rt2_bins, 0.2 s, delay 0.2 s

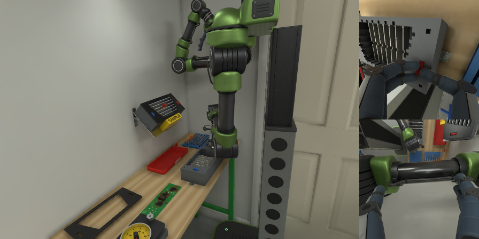R 253 -230 1513, 0 0 -100, 100 0 0, 126, tips 0 -75 146, 12 74 147, -12 74 147. L 221 -87 924, 4 47 -88, -10 -87 -47, 1, tips 0 9 128, 12 -8 131, -12 -9 130. Base. Camera -54 969 1471, 40 -86 -31, -92 -40 -7

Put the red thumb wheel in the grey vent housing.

0 128 128 128 128 128 128 0 128 128 128 128 128 128 128 128 128 128 127 132 128 128 128 250 128 131 129 128 124 130 128 125 129 128 128 128
